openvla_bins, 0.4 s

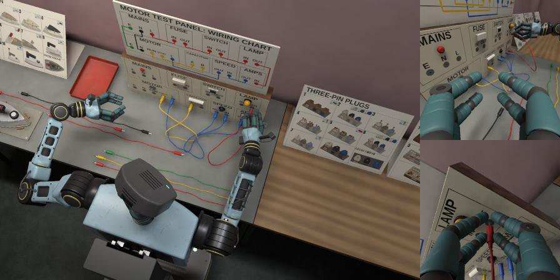R 171 -97 1670, 11 -84 53, 47 51 72, 3, tips 18 -9 132, 19 9 131, -19 12 131, -19 -11 131. L -345 -132 1644, 91 -13 39, 28 89 -36, 23, tips 19 20 131, 19 -20 131, -19 -19 131, -19 19 131. Base. Camera 1682, 2 -39 -92

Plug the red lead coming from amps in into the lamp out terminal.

131 123 130 128 128 128 5 128 128 128 128 128 128 128 127 127 128 129 127 128 128 128 128 128 128 53 128 128 128 128 128 128 128 128 128 128 128 128 128 128 128
